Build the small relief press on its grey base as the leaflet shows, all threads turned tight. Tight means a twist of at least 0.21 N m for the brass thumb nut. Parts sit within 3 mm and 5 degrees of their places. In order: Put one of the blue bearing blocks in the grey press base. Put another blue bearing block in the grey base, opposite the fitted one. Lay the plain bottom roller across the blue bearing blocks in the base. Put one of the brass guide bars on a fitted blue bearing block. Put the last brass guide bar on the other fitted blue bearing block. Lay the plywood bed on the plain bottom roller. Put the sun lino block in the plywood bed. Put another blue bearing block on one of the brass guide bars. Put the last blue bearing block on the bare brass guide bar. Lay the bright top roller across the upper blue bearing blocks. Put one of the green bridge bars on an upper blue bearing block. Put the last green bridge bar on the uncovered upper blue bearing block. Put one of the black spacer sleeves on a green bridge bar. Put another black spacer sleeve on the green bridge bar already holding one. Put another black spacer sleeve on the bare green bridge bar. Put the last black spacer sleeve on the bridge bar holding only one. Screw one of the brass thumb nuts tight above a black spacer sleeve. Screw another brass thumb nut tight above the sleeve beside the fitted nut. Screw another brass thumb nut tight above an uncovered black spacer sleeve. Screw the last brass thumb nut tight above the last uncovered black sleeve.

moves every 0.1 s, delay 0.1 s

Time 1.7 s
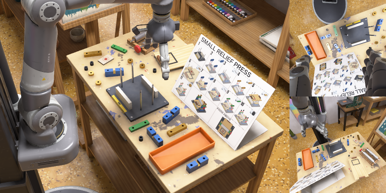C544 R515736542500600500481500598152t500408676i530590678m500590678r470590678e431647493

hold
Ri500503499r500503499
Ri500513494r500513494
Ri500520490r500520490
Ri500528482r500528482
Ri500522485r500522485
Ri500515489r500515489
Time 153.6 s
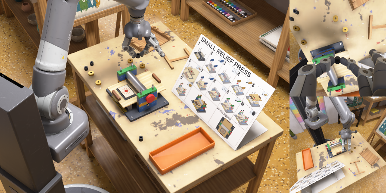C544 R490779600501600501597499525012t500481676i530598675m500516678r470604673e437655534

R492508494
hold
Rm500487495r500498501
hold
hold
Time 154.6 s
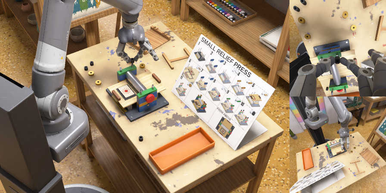C544 R487782598501600500596498529012t500481676i530595676m500516678r470600674e437655534

R500505500
R500506500
R500506500
R500505500
R500505500
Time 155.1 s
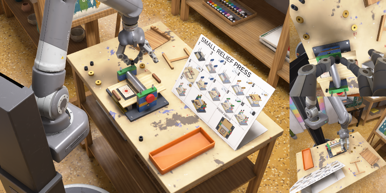C544 R487785598501600500596498529012t500481676i530595676m500516678r470600675e438656536

R500506500
R500506500
R500505500
R500505500
hold
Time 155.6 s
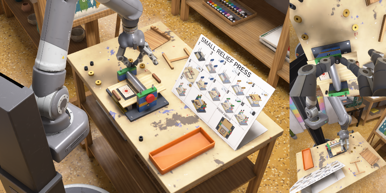C544 R487789598501600500596498529012t500481676i530595676m500516678r470600675e439657537

hold
R500500500
hold
hold
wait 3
R500501500t500505499m500493498
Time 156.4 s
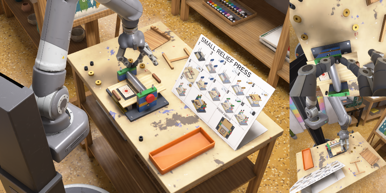C544 R486789598501600500596498529012t500481675i530595676m500516678r470600675e439657537

Rt500501500m500499500
Rt500498500m500501500
R500498500t500497500m500502500
R499488501t500496500m500503499
R495478502t500501500m500499500
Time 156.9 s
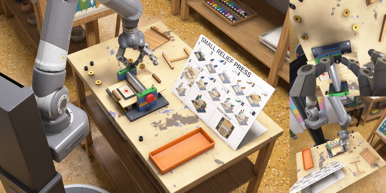C544 R486787598501600500596499529017t500478676i530595676m500518678r470600675e438656536

R478479510500503500500t500496500i500507497m500505500r500506497
R460489518499507500500i500518490m500505500r500514491
R450503523499509500500i500520489r500519487
R448515524500511500500i500518488r500516488
R450520523500512501500i500514490r500512490
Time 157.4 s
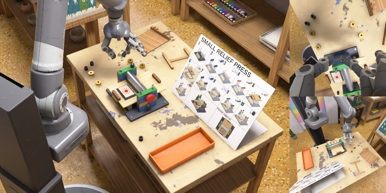C544 R465784608502600500599498516026t500475676i530615665m500523678r470617664e429655537

R450521523500511501500t500499500i500509492r500507494
R449522523500511501500r500505496
R450523523501512501500i500503497
R453525521501511501500
R458526518501509501500
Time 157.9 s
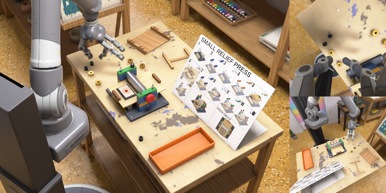C544 R438797620500600499600500493027t500474676i530624657m500524678r470625657e420662550

R470524513501506500500
R483519508501503500500
R493511503
hold
hold
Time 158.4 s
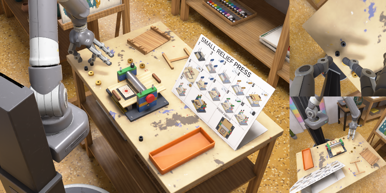C544 R428806624500600500599500487027t500474676i530624657m500524678r470625657e415666556

hold
R501507500
R501515500
R501519500
R500520500
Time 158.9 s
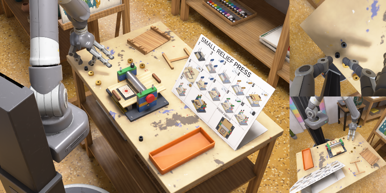C544 R429810624500600500599500487027t500474676i530624657m500524678r470625657e416668558

R500516500
R501510500t500504500m500496500
R501505500t500505500m500495500
R500502499m500495500
Rt500505500m500495500
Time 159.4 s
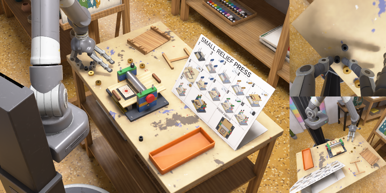C544 R429816624500600500599500487019t500478676i530624657m500520678r470625657e416672562

Rt500505500m500495500
R500500500t500505500m500495500
Rt500502499m500496498r500499501
Rt500504498i500496504m500491496r500495504
Rt500507497i500493506m500486494r500493506
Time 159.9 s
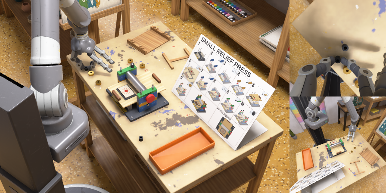C544 R429816624500600500599500487014t500480676i530624658m500517678r470623658e416672562

R500498500t500508497i500492506m500487495r500493506
R501488500t500509497i500492506r500492506
R502476499i500492506r500492506
R505463495i500492505r500492506
R510455491500502500500i500492505r500492505
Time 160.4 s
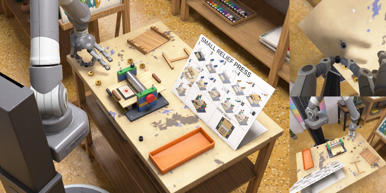C544 R430806624500600500599500487012t500481676i530611667m500516678r470612667e416666556

R518453486500505500500i500492505r500492505
R525456481499508501500i500492505r500494504
R531462476499509501500i500492505r500493504
R536467473499509500500i500492504r500495503
R539473470499509500500r500498501
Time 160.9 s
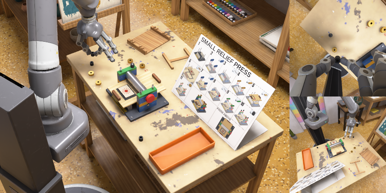C544 R442785614500600501597501475012t500481676i530601674m500516678r470602673e419656541

R541478469499510500500i500496502r500498501
R543482468499510500500
R542486468499509500500
R541495469499508500500
R537504472499507500500
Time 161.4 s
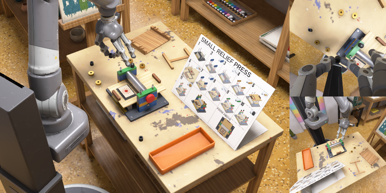C544 R467775595499600501590501457012t500481676i530596676m500516678r470600675e425650525

R524513481499504499500
R511517491499502499500
R503512497
hold
hold
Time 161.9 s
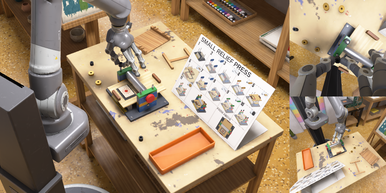C544 R474781589500600500588500453012t500481676i530596676m500516678r470600675e427650527

hold
hold
R500502501500500499500
R499503501500500498500
R499504500
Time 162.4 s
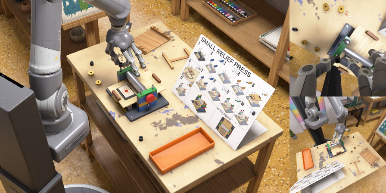C544 R474781589501600500588499453012t500481676i530596676m500516678r470600675e427651527

R500505500
R500506500
R500506500
R500505499
R500505499
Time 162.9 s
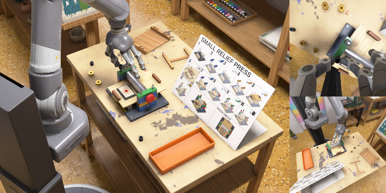C544 R474784589502600500588498453012t500481676i530596676m500516678r470600675e427651529

R500505500
R500506500
R500506500
R500505500
R500505500
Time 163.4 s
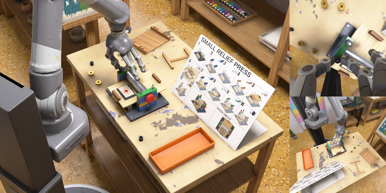C544 R474788589502600500588498453012t500481676i530596676m500516678r470600675e428652531

R500505500
R500503500
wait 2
R500501500t500505499i500499500m500493498
Rt500501500i500499500m500499500
Rt500499500i500501500m500501500
R500498500t500497500i500501500m500502500
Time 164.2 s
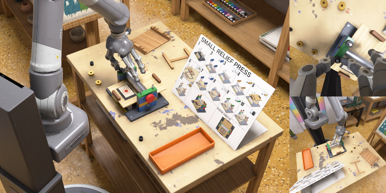C544 R474789589502600500588498453014t500480676i530595676m500518678r470600675e428653532

R501489499t500496500m500503500
R502478495500501500500t500494500i500506497m500506500r500506497
R506476480500505500500i500516491r500514491
R511481463500511501500t500497500i500521487m500503500r500519487
R514492454500518501500i500520487m500501500r500516488
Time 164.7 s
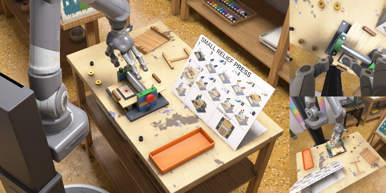C544 R477779581501600500584499445026t500474676i530609669m500524678r470611668e427648521

R515503450500524500500r500512491
R515510450499527500500i500508493r500507494
R515512450499528501500i500504496r500504496
R516512450499528500500i500505496r500502498
R515512450499527500500i500503497
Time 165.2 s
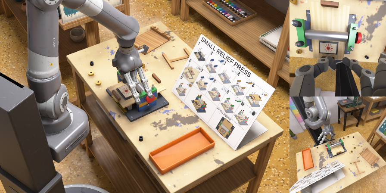C544 R485784553500600500546500411026t500474676i530620661m500524678r470623658e428646510

R514513451500527500500i500505496
R515515452500528500500i500502498
R515517452499528500500
R514520453499527500500
R513525458499523499500
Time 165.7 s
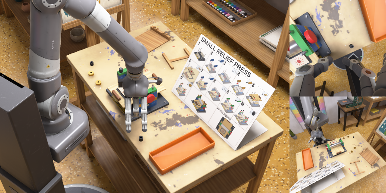C544 R493793525499600500494500400026t500474676i530624657m500524678r470625657e433647511

R511528464499519499500
R507526476500512499500
R504522488500505499500
R501512495
R500503499499500500500
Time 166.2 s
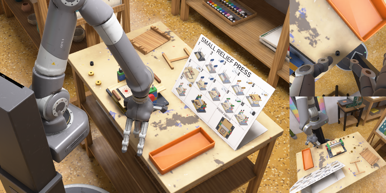C544 R496805514500600500473500404026t500474676i530624657m500524678r470624657e446652519

hold
R500500501
R500501501500501500500
R500504500500504500500
R500509500500507500500
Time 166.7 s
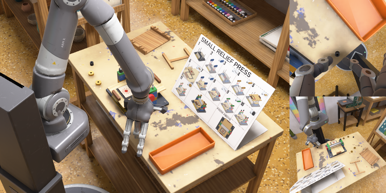C544 R496806514500600500471500404026t500474676i530624657m500524678r470624657e446652520

R500517501500507500500
R500522501500506499500
R500519500500504500500
R499513499t500505500m500496500
R499507500m500495500
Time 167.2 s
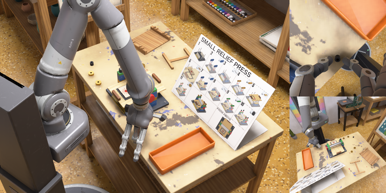C544 R496816514499600500462499407026t500474676i530624657m500523678r470624657e456657524

R500503500t500505500m500495500
Rt500505500m500495500
Rt500505500m500495500
Rt500505500m500495500
Rt500502499m500497499
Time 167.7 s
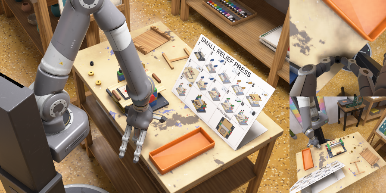C544 R496816514500600500462500407014t500481676i530624657m500518679r470624657e456658524

Rt500505498i500496503m500492496r500496503
Rt500508496i500493506m500487494r500493506
R500498500i500493506m500486494r500493506
R500488500t500509497i500492506r500492506
R500476502500501499500i500492506r500492506
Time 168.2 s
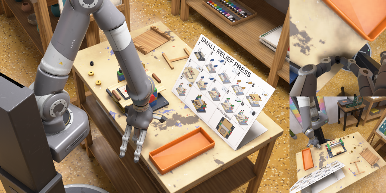C544 R496814514500600500462500407012t500482675i530617663m500516678r470617663e454656524

R499467507500504500500t500508497i500492506r500492506
R499462513500507500500i500492505r500492505
R500462519500511500500i500492505r500492505e464485482
R500464526500515501500i500492505r500492505e471489482
R500467532499518501500i500492505r500492505
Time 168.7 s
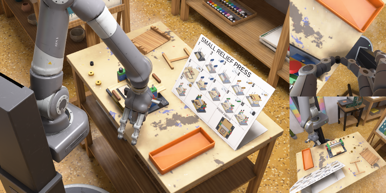C544 R496794523500600501447501415012t500482676i530605671m500516678r470605671e434648515

R500469540499520501500i500493504r500492504
R500471547500522500500
R500475549500522500500
R499481547500519501500i500498500r500497501
R499493537500512501500
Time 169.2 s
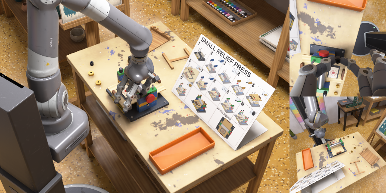C544 R496779547500600500418500443012t500482676i530598675m500516678r470597675e427647515

R500504524501506500500i500498501
R500505511i500498501
hold
R500500500
hold
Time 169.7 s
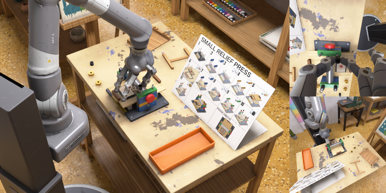C544 R496781553500600500415500447012t500482676i530595676m500516678r470595676e427648521

hold
R501502500499500501500
R502504499
R502505500
R500505500
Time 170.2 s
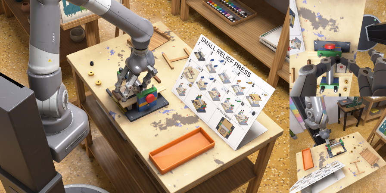C544 R496782554499600499415499447012t500482676i530595676m500516678r470595676e428649524

R499505499
R500505500
R500506500
R500506500
R500505500
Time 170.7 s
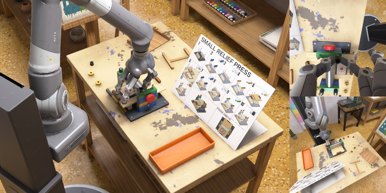C544 R496785553499600499415499447012t500482676i530595676m500516678r470595676e429650526

R500505500
R500505500
R500505500
R500505500
R500505500
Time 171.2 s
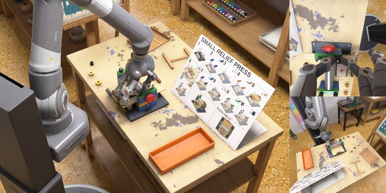C544 R496788553499600499415499447012t500482676i530595676m500516678r470595676e430651529

R500503500
R500501500
R500500500
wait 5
Rt500504498m500492497
R500501500t500501500m500499500
Rt500499500m500501500
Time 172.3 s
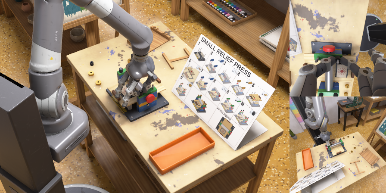C544 R496789553499600500415499447012t500482675i530595676m500517678r470595676e430651529

R500498500t500497500m500502500
R500487500t500496500m500503499
R497475503t500493500i500507497m500506500r500507497
R487468516499498500500i500517491r500518490
R477470530499494500500i500519489m500503500r500520488
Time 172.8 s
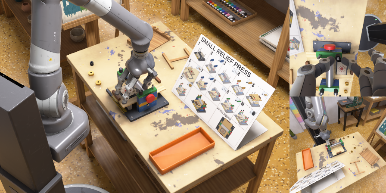C544 R496783554499600500415499447020t500478675i530596676m500521678r470596676e428649524

R469482540500489500500i500516489m500501500r500518488
R465496545500485500500i500513490r500513490
R464506547500483500500i500511491r500509493
R463511548500482501500r500506495
R463513547500482501500
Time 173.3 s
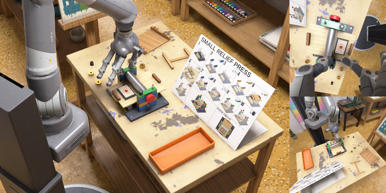C544 R477776578500600499432499427027t500474676i530622659m500524678r470622659e420649525

R464513546501482500500
R464514546501482500500i500501499r500501499
R464515546501482500500
R464516546502481501500
R465517546502481501500
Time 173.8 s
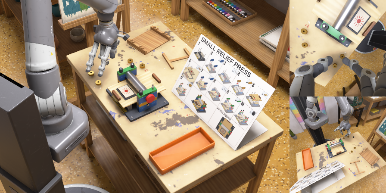C544 R459783602501600498458499409027t500474676i530624657m500524678r470624657e415654538

R466519545501482500500
R465523544501483500500
R468527540502485501500
R473529535502487501500
R483528524501492500500
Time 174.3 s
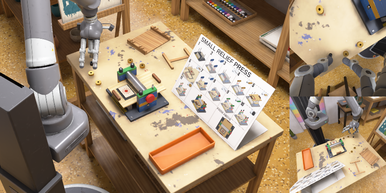C544 R438797628500600499493499400027t500474676i530624657m500524678r470624657e408669558

R491524512501497500500
R497513504
hold
hold
hold
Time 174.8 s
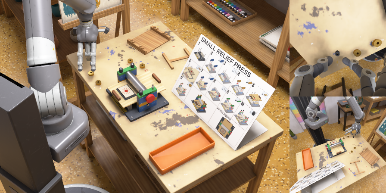C544 R434805633500600500497500400027t500474676i530624657m500524678r470624657e407673562

R501508501
R501515500
R500520500
R500521500
R500516500
